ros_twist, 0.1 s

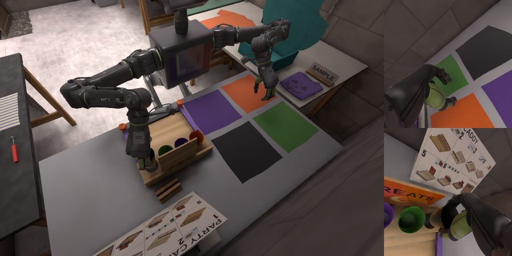R 447 -405 136, -8 -8 -99, 88 -48 -4, 54, tips 14 12 124, 23 81 125, 6 81 125, -10 43 56, -22 42 51. L 433 192 130, 0 0 -100, -100 -1 0, 40, tips 15 -19 125, 24 -74 125, 6 -75 125, -10 -41 66, -22 -39 60. Base. Camera 758 -413 725, -47 31 -83, 53 85 1

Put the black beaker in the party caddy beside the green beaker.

right_twist: {linear: {x: 0.004, y: 0.012, z: -0.051}, angular: {x: 0.00, y: 0.00, z: 0.00}}
right_gripper: {position: 0.039}
right_thumb: {thumb_x: 0.000, thumb_y: 0.000, thumb_z: 0.000}
right_index: {index_x: 0.000, index_y: 0.000, index_z: 0.000}
right_middle: {middle_x: 0.000, middle_y: 0.000, middle_z: 0.000}
right_ring: {ring_x: 0.000, ring_y: 0.000, ring_z: 0.000}
right_little: {little_x: 0.000, little_y: 0.000, little_z: 0.000}
left_twist: {linear: {x: 0.000, y: 0.000, z: 0.000}, angular: {x: 0.00, y: 0.00, z: 0.00}}
left_gripper: {position: 0.040}
left_thumb: {thumb_x: 0.000, thumb_y: 0.000, thumb_z: 0.000}
left_index: {index_x: 0.000, index_y: 0.000, index_z: 0.000}
left_middle: {middle_x: 0.000, middle_y: 0.000, middle_z: 0.000}
left_ring: {ring_x: 0.000, ring_y: 0.000, ring_z: 0.000}
left_little: {little_x: 0.000, little_y: 0.000, little_z: 0.000}
cmd_vel: {linear: {x: 0.000, y: 0.000}, angular: {z: 0.00}}
